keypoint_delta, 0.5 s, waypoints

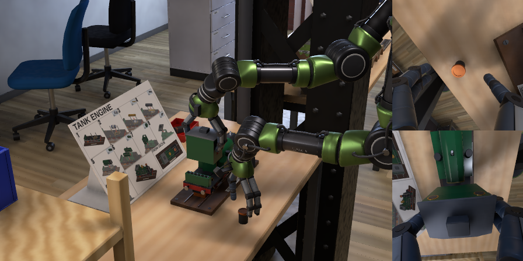R 11 720 1460, 0 100 0, 88 0 -48, 84, tips 0 -51 145, 12 51 147, -12 51 146. L 118 843 1319, 6 99 -12, -40 14 90, 99, tips 0 59 145, 12 -57 146, -12 -58 146. Base. Camera 1756, -1 42 91, 100 2 0

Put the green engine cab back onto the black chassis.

R501542501512501493487501508t500517500i500485500m500483499 L502512501517494457479508542t500476500i500525500m500525500 B500500500
